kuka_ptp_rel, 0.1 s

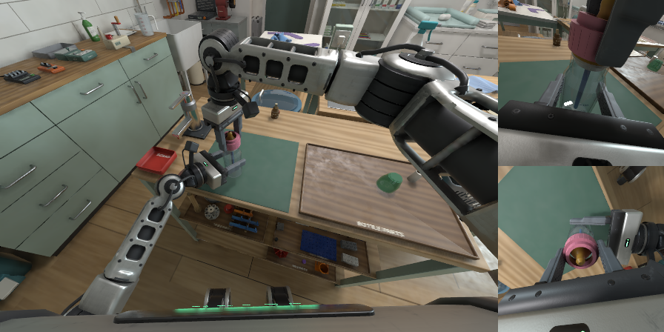R joints 88 4 -86 74 -93 93 -163, 463 42 148, 0 0 -100, -80 60 0, 55. L joints 0 13 -17 109 -120 38 -46, 470 35 69, 65 -73 -20, -75 -66 0, 57. Torso joints 437. Base. Camera 116 -2 461, 63 -1 -78, -2 -100 0

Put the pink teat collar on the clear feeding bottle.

R: PTP_REL {A1 -0.43, A2 0.08, A3 -0.27, A4 0.26, A5 -0.32, A6 -0.40, A7 -0.42}
R: GRIP(45.0)
L: GRIP(46.9)
